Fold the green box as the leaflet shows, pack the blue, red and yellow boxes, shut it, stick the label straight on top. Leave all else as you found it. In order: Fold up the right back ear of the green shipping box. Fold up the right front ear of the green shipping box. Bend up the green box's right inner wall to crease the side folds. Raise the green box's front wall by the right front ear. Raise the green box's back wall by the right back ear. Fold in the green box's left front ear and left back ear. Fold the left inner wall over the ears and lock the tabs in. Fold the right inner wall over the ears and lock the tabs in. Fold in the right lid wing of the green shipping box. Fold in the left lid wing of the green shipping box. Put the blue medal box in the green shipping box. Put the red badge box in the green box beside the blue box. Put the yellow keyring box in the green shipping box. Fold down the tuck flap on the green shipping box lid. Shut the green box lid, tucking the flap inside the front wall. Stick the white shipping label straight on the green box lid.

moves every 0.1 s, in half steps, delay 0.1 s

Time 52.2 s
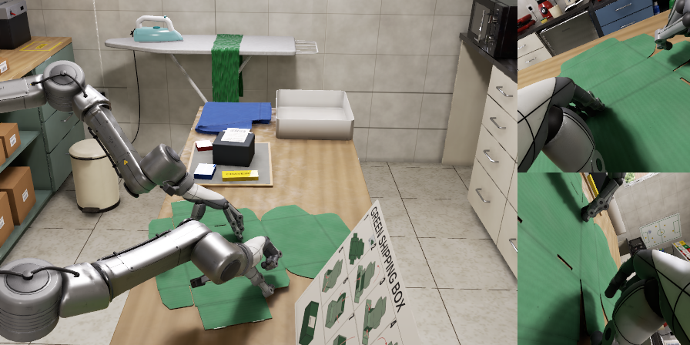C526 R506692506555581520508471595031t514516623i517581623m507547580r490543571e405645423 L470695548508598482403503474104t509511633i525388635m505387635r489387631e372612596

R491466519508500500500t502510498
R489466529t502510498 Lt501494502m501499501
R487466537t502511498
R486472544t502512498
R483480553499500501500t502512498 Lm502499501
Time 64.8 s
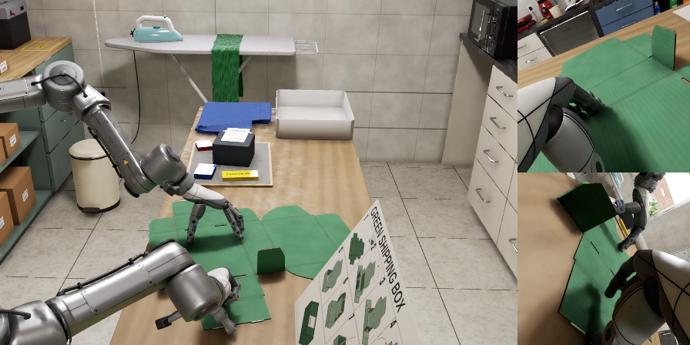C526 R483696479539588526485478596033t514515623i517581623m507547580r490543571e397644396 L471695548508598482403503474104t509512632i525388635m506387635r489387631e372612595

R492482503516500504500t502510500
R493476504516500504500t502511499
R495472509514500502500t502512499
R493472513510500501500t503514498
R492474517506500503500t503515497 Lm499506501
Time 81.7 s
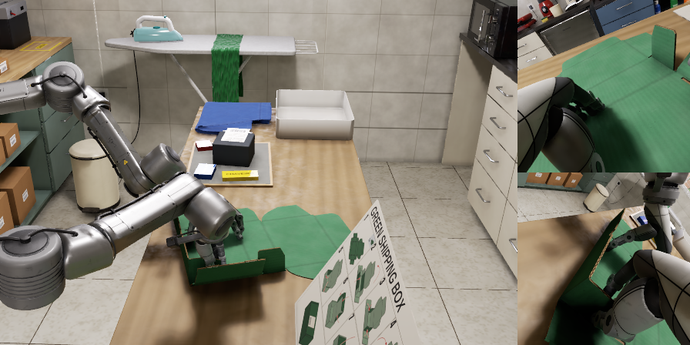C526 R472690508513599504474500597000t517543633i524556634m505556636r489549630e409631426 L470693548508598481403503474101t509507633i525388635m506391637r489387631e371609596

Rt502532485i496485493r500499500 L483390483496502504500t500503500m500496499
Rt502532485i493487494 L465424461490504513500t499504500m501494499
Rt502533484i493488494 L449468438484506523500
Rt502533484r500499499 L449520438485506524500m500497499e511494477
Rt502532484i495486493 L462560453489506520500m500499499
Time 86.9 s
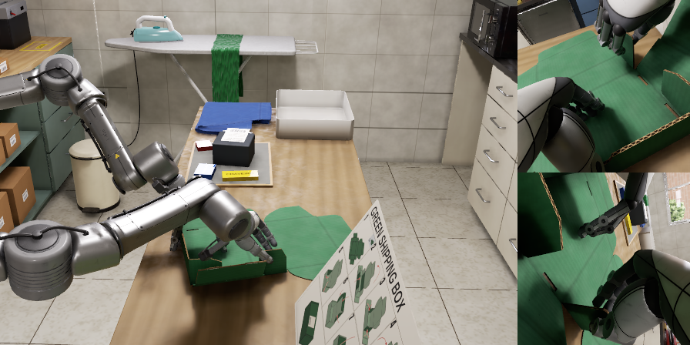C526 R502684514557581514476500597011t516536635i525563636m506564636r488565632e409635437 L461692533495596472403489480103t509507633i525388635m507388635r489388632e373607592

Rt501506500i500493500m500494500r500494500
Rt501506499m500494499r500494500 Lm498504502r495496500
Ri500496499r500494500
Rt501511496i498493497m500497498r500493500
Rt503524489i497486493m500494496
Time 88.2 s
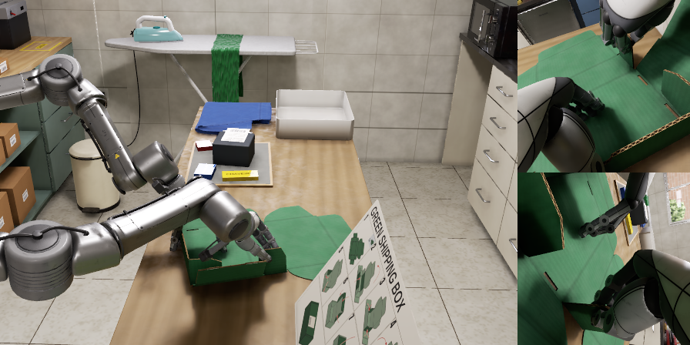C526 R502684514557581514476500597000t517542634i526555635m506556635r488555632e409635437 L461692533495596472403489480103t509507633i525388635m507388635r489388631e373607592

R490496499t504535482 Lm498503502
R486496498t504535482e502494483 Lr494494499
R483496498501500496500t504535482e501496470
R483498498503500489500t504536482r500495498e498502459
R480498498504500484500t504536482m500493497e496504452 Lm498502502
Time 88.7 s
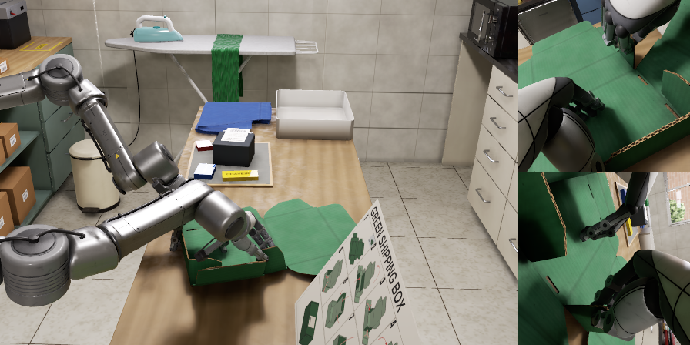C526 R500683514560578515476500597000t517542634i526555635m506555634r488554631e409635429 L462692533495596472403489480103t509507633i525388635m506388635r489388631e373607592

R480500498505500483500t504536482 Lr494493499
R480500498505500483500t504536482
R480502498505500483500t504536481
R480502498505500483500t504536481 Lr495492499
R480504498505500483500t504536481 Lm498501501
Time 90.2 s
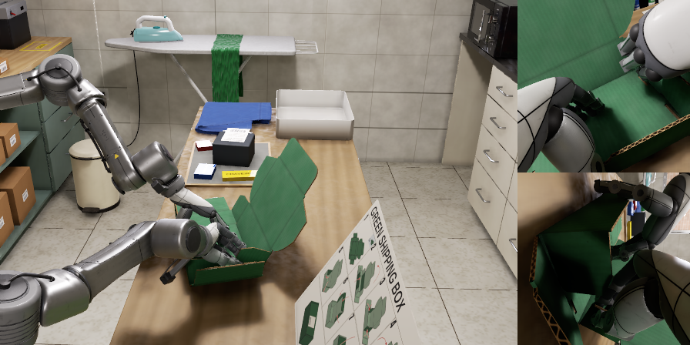C526 R486687510571568518475500597000t517542634i525555635m506555634r489555630e404641410 L461692533495596472403489480103t509507633i525388635m507387635r489387631e373607592

R489526497t504537481r500496498 Lr494491498
R490522499t504536481
R493520499t504536481r500497499
R496520499t504536481
Rt504536481
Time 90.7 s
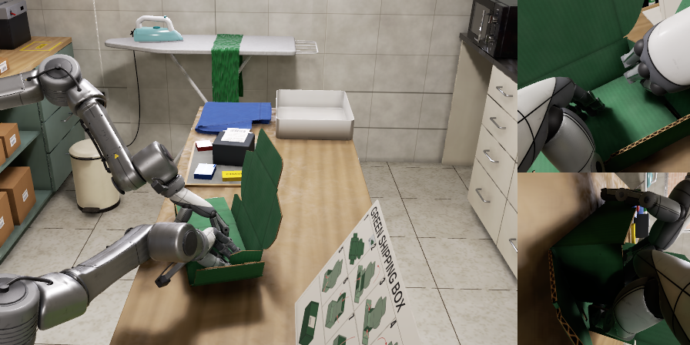C526 R483690510569570517476500597000t517542634i525555635m506556634r488556630e403642410 L461692533495596472403489480103t509507633i525388635m507387635r489387631e373607592

R499516499t504536482 Lm498501502
Rt504536482
Rt504536482
Rt504536482r500496498
R500512500t504536482 Lr496498499
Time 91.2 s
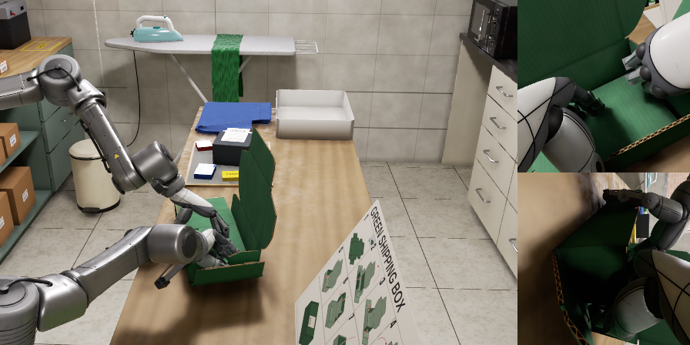C526 R483691510569570517476500597000t517542634i525555635m506556634r489556630e403643410 L461692533495596472403489480103t509507633i525388635m507388635r487381630e373607592

R499510501501500501500t504536482 Lr497499500
R499508501501500496500t504536481r500497499 Lr498501500
R499512501503500491500t504536482 Lm497500502r499503501
R496516504504500487500t504536481 Lr500504501
R496520504504502487500t504535481r501496498 Lm497499502r500505502
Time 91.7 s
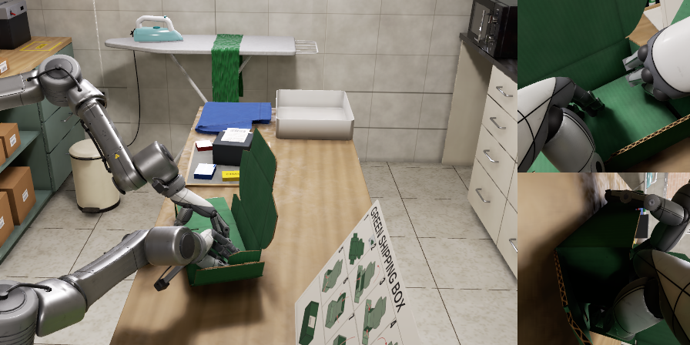C526 R483691510573566519475500597000t517543634i525555635m506556635r488556631e402647408 L461692533495596471403489480103t509507633i525388635m507388635r486380630e373607592

R497524503503502489500t503535481 Lr501506502
R499526501503500491500t503535481i496480490 Lm496498502r501507502
R500526503501500496500t503535482 Lr501509502
R501526501500500497500t504534482m499491495r500497499 Lr501509503
Rt504534482 Lm495498502r501509502
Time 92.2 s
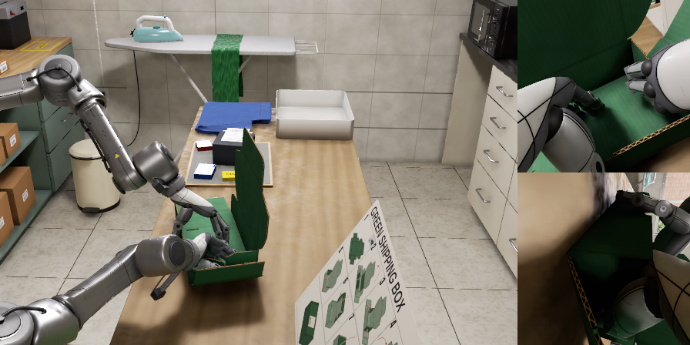C526 R482692511578560519476499597000t517543634i524556635m506556635r489556630e400653408 L461692533495596471403489480103t509507633i525388635m508388635r487383630e373607592

Rt504534482 Lr501509503
Rt504534483 Lr501510502
Rt504534483
Rt504534483 Lm494497501r501509502
Rt504534483 L492528503
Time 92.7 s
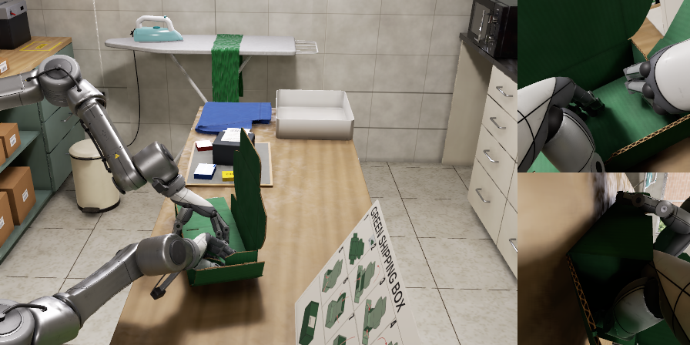C526 R482693511577560519476500597000t517543634i523556635m506556634r489556630e400653408 L461692533495596471403489480103t509507633i525388635m507388635r489388631e373607592

Rt504534482 L492494503r500506502e500484494
Rt504535482 L492454506495498514500m494497501e493458499
Rt504534482 L493420519495494509500t500502500r499499500e483440509
Rt504534482 L490410534496490502500t499504500m503501499r500495499
R503522497t504534482 L485436560498484496500m505502499r500494499
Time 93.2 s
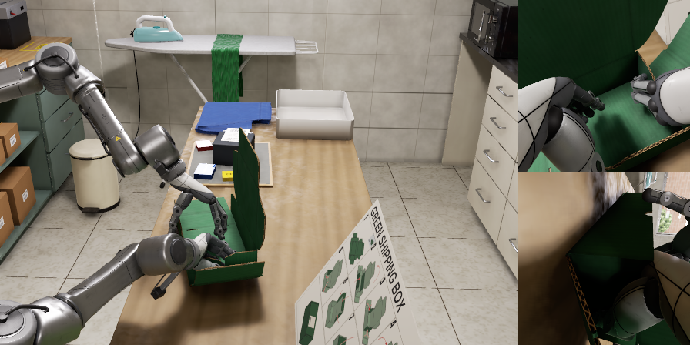C526 R482693511577561519476500597000t517543634i523556635m506556634r489555630e400653408 L460678537492595468404484476104t509508633i525388635m502385636r489391632e369597595

Rt504534482 L481464584498476493500
Rt504534483 L480482597497472492500m502501500r500498499
Rt504534483 L481488598497472489500e453498563
Rt504534483 L483492597497472489500e453502558
Rt504534482 L481492595497472489500e453506555
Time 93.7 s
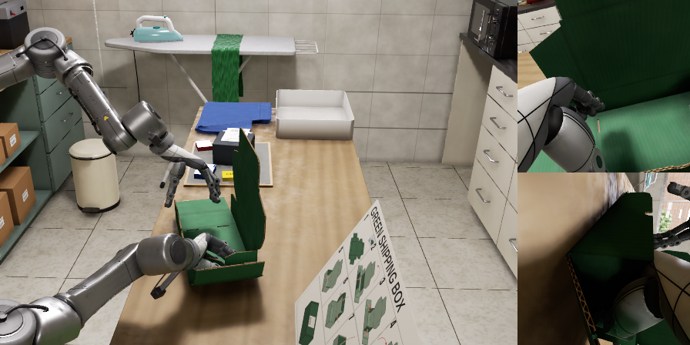C526 R482693511577561519476500597000t517543634i523556635m506556634r489555630e400653408 L456672561509594466412492454104t509510633i525388635m506387636r489387631e356594612

Rt504534482 L481492595498474490500
Rt504534482 L480492597498474490500
Rt504534483 L478498595497472489500
Rt504534483 L477512585497474489500e459522541
Rt504534482 L473544557498482493500
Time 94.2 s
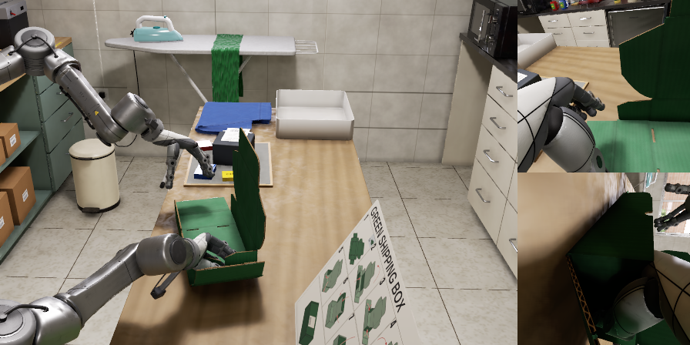C526 R482693511577561519476500597000t517543634i523556635m506556634r489555630e400653408 L451671587527591469425499433104t509510633i525388635m506387636r489387631e343597626

Rt504534482 L474572519500490497500
Rt504534482 L485574475
Rt504534483 L504560452
Rt504534483 L533534468500502500500e543528472
Rt504534483 L555512497e539512471
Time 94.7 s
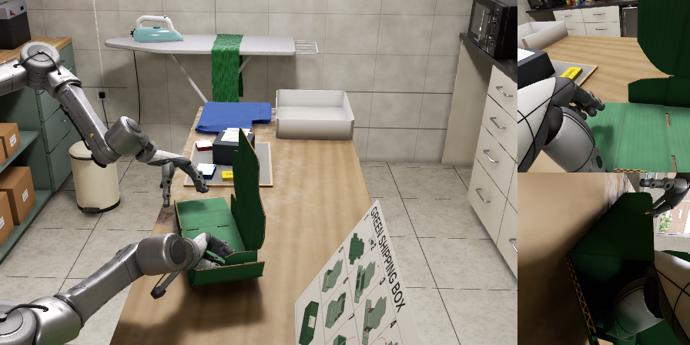C526 R482693512577561519476500597000t517543634i523556635m506556634r489555630e400653408 L450686584530591470428500430104t509510633i525388635m506387636r489387631e347608626

Rt504534482 L564500505500500500500e540506466
Rt504534482 L565498498500496500500e547510459
Rt504534482 L562498484500492500500e548512455
Rt504534483 L553500476501494499500e546512455
Rt504534483 L535500478501510499500
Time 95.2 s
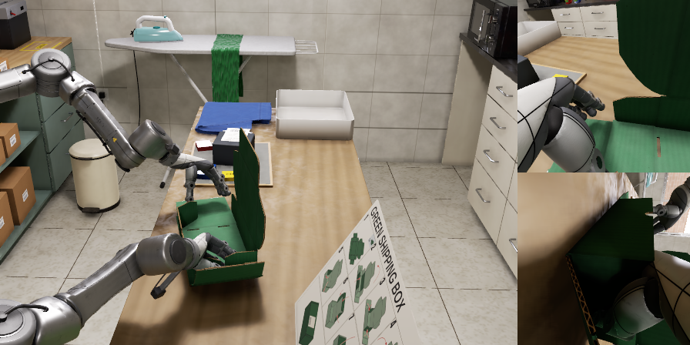C526 R482693512577561519476500597000t517543634i523556636m506556634r489555630e400653408 L466686582530591470430500429104t509512632i525388635m506387636r489387631e357610616

Rt504534483 L517498485501528499500t500498501
Rt504534483 L507498490501538499500t500497501
Rt504534483 L505500489499536499500
Rt504534483 L505500489499522499500i502503501
Rt504534482 L501500490500510500500
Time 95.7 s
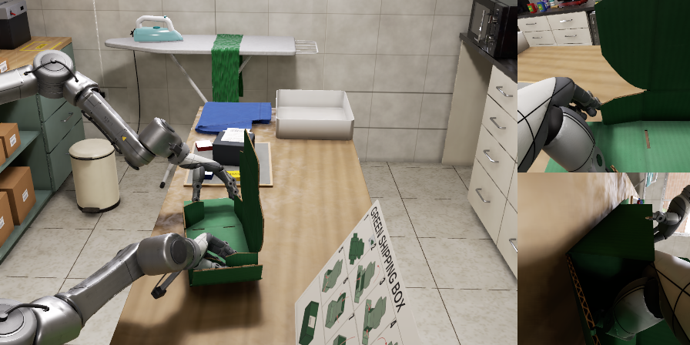C526 R483693511577561519476500597000t517543634i523557636m506555634r489554630e400653408 L469686580522590464415500448104t509509633i523385634m506387636r489387631e357610616

Rt504534482 Lt500501500i504504502
Rt504534482 Li502503501
Rt504534483
Rt504534483 L491500497500508500500t500497500i500501500m500504499r500504500
Rt504534483 L476502496500522500500t501494501m500507500r500508500
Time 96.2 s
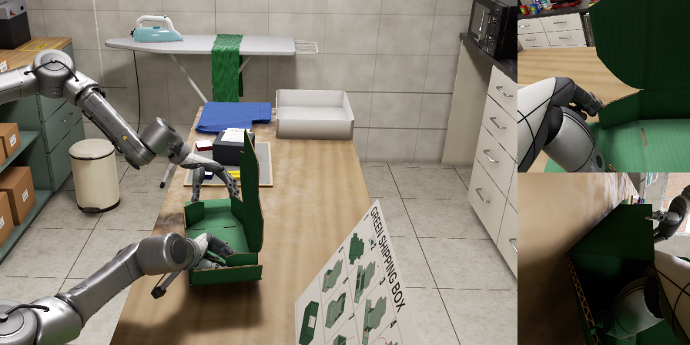C526 R483693511577561518477500597000t517544634i523557636m506555634r489554630e400653408 L468686579521591463413500451103t509509633i525391636m506388635r489388631e357609616

Rt504534483 L467502497504528498500t501491500i499497499m500510500r500510500e485484513
Rt504534482 L470502497511522497500t501495500m500506500r500506500e486490512
Rt504534483 L474502492518518495500t501497500m500505500r500506500
Rt504534483 L477502492521516495500t501496500m500505500
Rt504534483 L484502490520514497500t500491501i500504501m500502500r500500501
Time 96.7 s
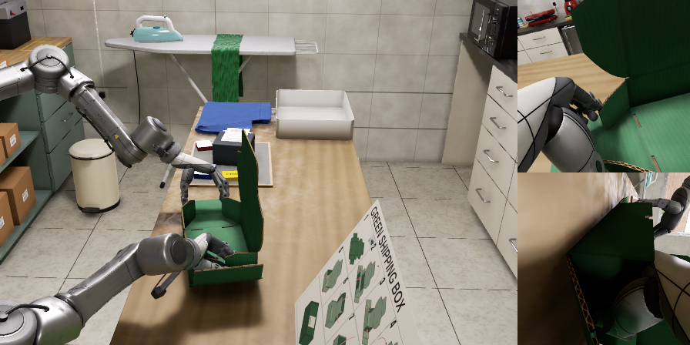C526 R483693511577561519476500597000t517544634i523557636m506555634r489554630e400653408 L461686578517594470405508470090t510500634i524389635m506399635r489399631e353608620

Rt504534483 L494502486518508501500t500491501m500501500r500498500
Rt504534483 L502500480518502504500t500490500i500506501m500502500r500501500
Rt504534483 L506500476518500504500t500492500i501503501m500503500r500502500
Rt504534483 L506500470520500505500t500492500i501502500m500504500r500502500
Rt504534483 L509500462521500507500t500492499i501503499m500505500r500503500e540474447
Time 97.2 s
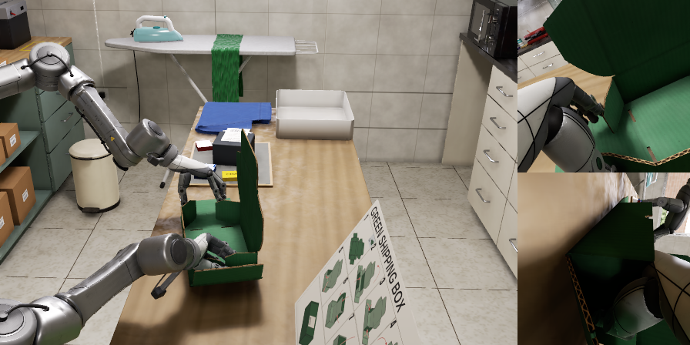C526 R482693511577561519476500597000t517544634i523557636m506555634r489554630e400652408 L460687574515598486404511475070t512487635i524398638m506403635r489400631e357604615

Rt504534483 L513498454523500508500t500492499i500505499m500505500r500504500
Rt504534483 L513498449524500506500t500490498i500507499m500507499r500506500
Rt504534483 L513498446518500504500t498498500i500507499m500501500r500499500
Rt504534483 L514500444509500503500t498505500i501504499m500497500r500497500
Rt504534483 L513500454t497510501i501500500m500495501
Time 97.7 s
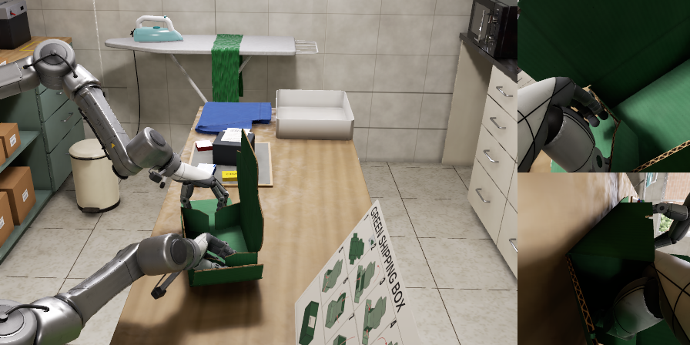C526 R482693511577561519476500597000t517544634i523557636m506555634r489554630e400653408 L463687562511599502403511477055t514480634i524409636m506407635r489402631e366600601

Rt504534483 L505500474t497510500i501496499m500496500
Rt504534483 Lt498509500m500497500
Rt504534483 Lt498507500i500497500
Rt504534483 Li500497500
Rt504534483 Lt499505500m500499500
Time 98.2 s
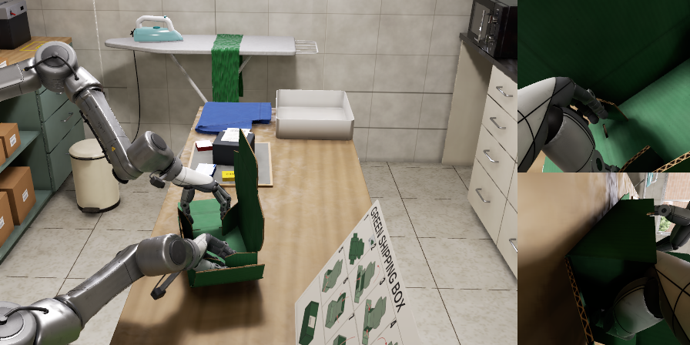C526 R482693511578560519476500597000t517544634i523557636m506556634r489555630e399654408 L464687559510599502403511477071t512491635i524405636m506403635r489401631e368600599

Rt504534483 L501500499
Rt504534483 L503502500i501498500
Rt504534483 Lt499503499
Rt504534483
Rt504534483
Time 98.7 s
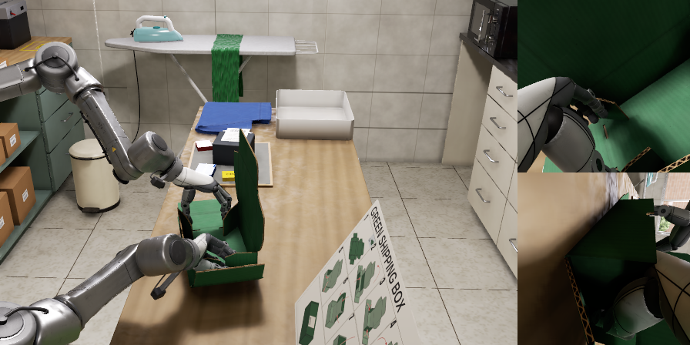C526 R482693511578560519476500597000t517544634i523557636m506556634r489555630e399654408 L464687559510599502403511477074t511493634i525404636m506402635r489401631e368600599

Rt504534483 Li500498500
Rt504534483
Rt504534483 L503500491t499503500i500498500m500498500r500499500
Rt504534483 L506500476t499508500i500494500m500494500r500495500e512496476
Rt504534483 L508500466t498512500i500489500m500489500r500490500e516496468
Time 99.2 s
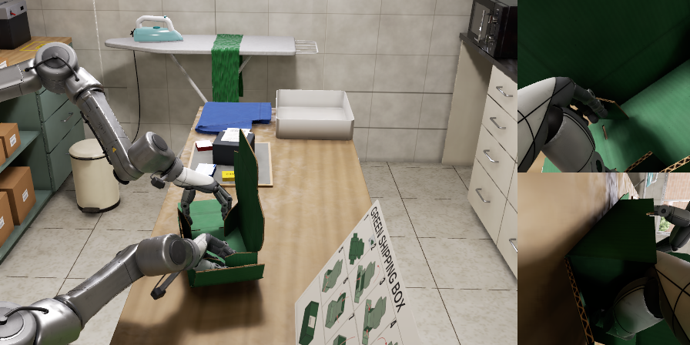C526 R482693511578560519476500597000t517544634i523557636m506556634r489555630e399654408 L465687557510599502403511477079t511496634i525401636m506400635r489400631e369600597

Rt504534483 L508498466t498512500i500488499m500489500r500489500e516502471
Rt504534483 L506498476t498510499i500491499e512508481
Rt504534483 L503500489t499509498m500495500
Rt504534483 Lt499509497i500499500m501496500r500499500
Rt504534483 Lt499509497
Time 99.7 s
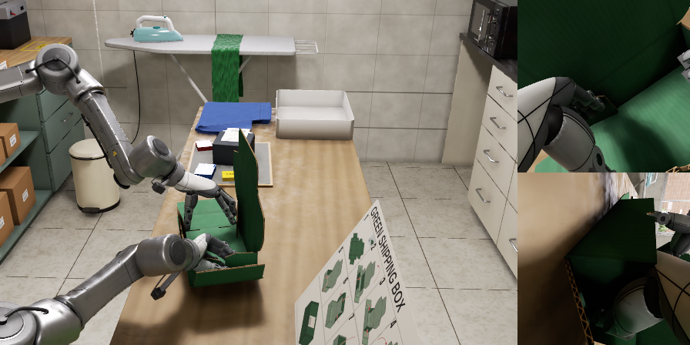C526 R482693511578560519476500597000t517544634i523557636m506556634r489555630e399654408 L466687553510599503403511477100t509505634i525388635m506389636r489389632e371600593

Rt504534483 Lt499509497
Rt504534483 Lt499510497
Rt504534483 L496500507m500498499
Rt504534483 L489500529t499509497
Rt504534483 L484502557496500499500t499509496m500498499
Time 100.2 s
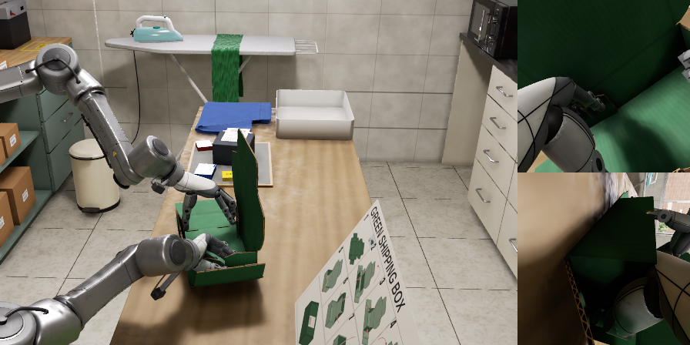C526 R482693511578560519476500597000t517544634i523557636m506556634r489555630e399654408 L466687554511599503403511477104t509508633i525389635m507388635r489389632e370600595

Rt504534483 L479502583487500496500t499507497e461506567
Rt504534483 L476498595479500496500t500503499e448508581
Rt504534483 L474486597477500495500t500499501m500501500e441508582
Rt504534483 L481482578482500496500t501494503
Rt504534483 L490488540490500499500t501495502
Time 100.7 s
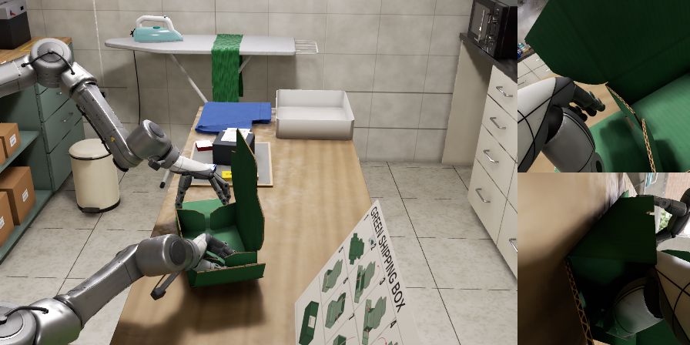C526 R482693511578560519476500597000t517544634i523557636m506556634r489555630e399653408 L460685576515598487404511475104t509512632i525389635m507388635r489389632e357601615

Rt504534483
Rt504534483
Rt504534483
Rt504534483
Rt504534483
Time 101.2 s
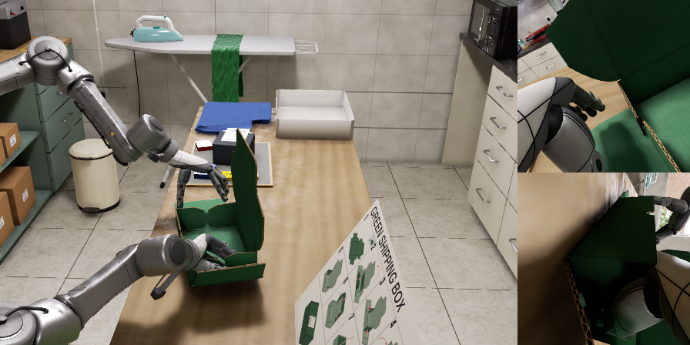C526 R482693511578560519476500597000t517544634i523557636m506556634r489555630e399653408 L460684578514598486404510475104t509509633i525389635m507388635r489389632e356601616

Rt504534483
Rt504534483 Lm500502500
Rt504534483 Lt500501500i498500500m499516499r499508501
Rt504534483 Li495499499m498549483r499540494
Rt504534483 Lt500501500i493499499m499557462r499562470
Rt504534483 Li494499499m501544450r501556444
Rt504534483 Lm502518463r501529451
